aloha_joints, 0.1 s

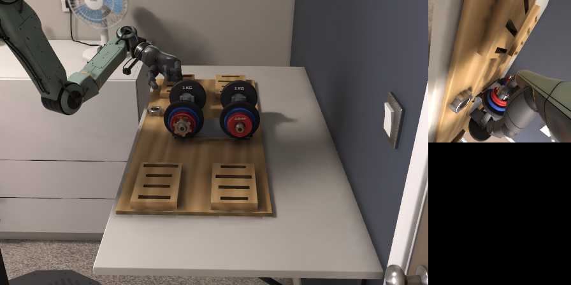R joints -29 18 94 -76 -108 -20, 537 -1 99, -36 -90 -24, 93 -30 -23, 40, tips 19 13 148, 20 93 150, 8 53 89, -14 48 80. Torso joints 668. Base. Camera -144 -1385 738, 46 75 -48, 85 -52 1
[-0.506, 0.309, 1.647, -1.330, -1.884, -0.354, 0.35, 0.019, 0.013, 0.148, 0.020, 0.093, 0.150, 0.008, 0.053, 0.089, -0.014, 0.048, 0.080, 0.668, 0.000, 0.000, 0.000]

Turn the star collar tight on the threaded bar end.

[-0.493, 0.311, 1.618, -1.317, -1.871, -0.332, 0.41, 0.020, 0.013, 0.148, 0.019, 0.108, 0.149, 0.008, 0.053, 0.090, -0.014, 0.048, 0.079, 0.667, 0.000, 0.000, 0.000]
